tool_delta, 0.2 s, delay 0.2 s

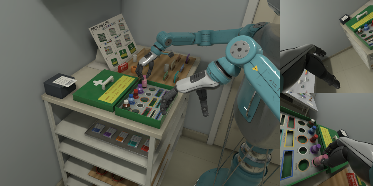R 54 587 1054, 0 100 0, -93 0 -36, 13, tips 14 35 125, 22 63 126, 3 63 125. L 147 387 502, 0 100 0, 99 0 -12, 96, tips 15 12 123, 21 -106 124, 4 -106 125. Base. Camera 680, 2 55 83, 100 -4 0

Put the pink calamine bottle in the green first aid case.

R501499504496499500488t500510497i500495498m501495498 L500500500 B500500500
